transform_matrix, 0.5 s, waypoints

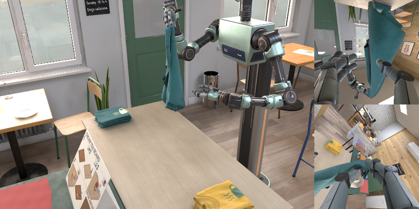R 571 8 739, 45 84 -29, 56 -1 83, 0, tips 0 -5 146, 12 4 146, -12 6 149. L 464 137 380, 37 -93 0, 93 37 0, 45, tips 0 32 146, 12 -30 147, -12 -30 147. Base. Camera 1297 1444 1035, -36 -83 -43, -91 42 -4
right matrix: -0.700 0.555 0.448 0.571 0.536 -0.006 0.844 0.008 0.472 0.832 -0.293 0.739; gripper: 0.000; thumb: 0.000 -0.005 0.146; index: 0.012 0.004 0.146; middle: -0.012 0.006 0.149
left matrix: 0.001 0.929 0.369 0.464 -0.002 0.369 -0.929 0.137 -1.000 0.000 0.002 0.380; gripper: 0.045; thumb: 0.000 0.032 0.146; index: 0.012 -0.030 0.147; middle: -0.012 -0.030 0.147
base: 0.000 0.000 0.000

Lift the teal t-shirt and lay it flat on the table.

right matrix: -0.701 0.555 0.448 0.571 0.536 -0.006 0.845 0.007 0.472 0.832 -0.293 0.739; thumb: 0.000 0.022 0.130; index: 0.012 -0.014 0.137; middle: -0.012 -0.018 0.136
left matrix: 0.001 0.929 0.369 0.463 -0.002 0.369 -0.929 0.137 -1.000 0.000 0.002 0.380; thumb: 0.000 0.032 0.145; index: 0.012 -0.031 0.147; middle: -0.012 -0.031 0.147
